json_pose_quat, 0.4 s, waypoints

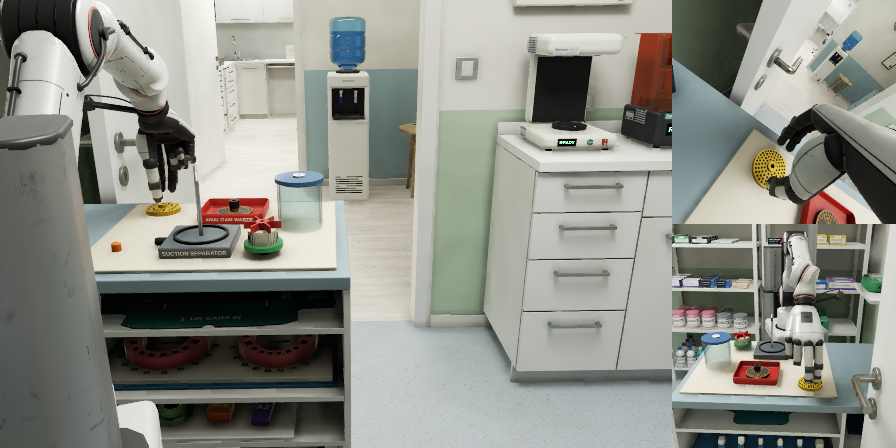R 798 -152 61, -1 0 -100, 96 -27 -1, 61, tips 21 25 177, 34 108 178, 9 107 178, -14 57 94, -30 55 84. Base. Camera -517 -143 397, 90 -29 -32, -31 -95 -1
{"arm": {"position": [0.798, -0.152, 0.061], "rotation": [0.004, -0.797, -0.604, 0.005], "gripper": 0.061, "thumb": [0.021, 0.025, 0.177], "index": [0.034, 0.108, 0.178], "middle": [0.009, 0.107, 0.178], "ring": [-0.014, 0.057, 0.094], "little": [-0.030, 0.055, 0.084]}, "base": [0.000, 0.000, 0.000]}

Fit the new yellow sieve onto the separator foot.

{"arm": {"position": [0.798, -0.151, 0.058], "rotation": [0.004, -0.797, -0.604, 0.001], "ring": [-0.014, 0.057, 0.093]}}
